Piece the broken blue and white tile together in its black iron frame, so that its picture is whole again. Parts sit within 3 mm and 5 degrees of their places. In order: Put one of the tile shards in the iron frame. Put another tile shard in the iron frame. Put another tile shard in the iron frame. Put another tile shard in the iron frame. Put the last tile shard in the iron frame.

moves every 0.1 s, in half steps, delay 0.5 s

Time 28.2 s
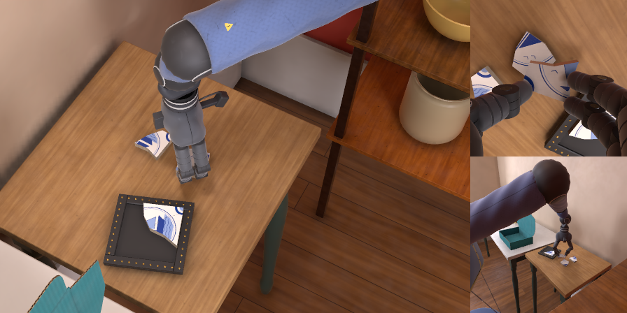C558 R483810443501600500533500406036t500471677i515529678m485529678e587683461

R477510475501504502500
R490506487
R499500496
R500498497498500501500
hold
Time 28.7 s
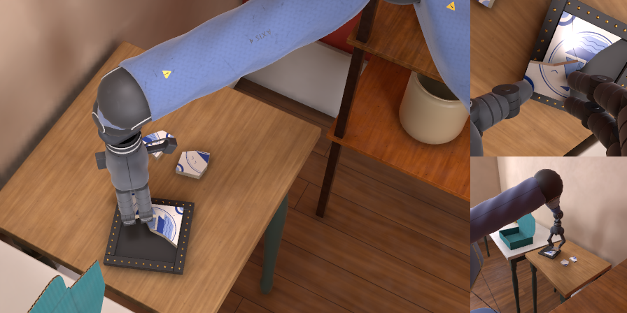C558 R462811423501600500520500402036t500471677i515529678m485529678e564688449

hold
hold
hold
R502498499
hold
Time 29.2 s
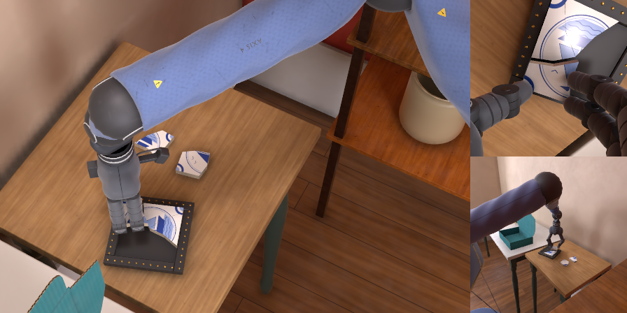C558 R460813421500600500519500402036t500471677i515529678m485529678e561690447

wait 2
R499502498
R497506500500502500500
R499508498
R500508497
R502506496
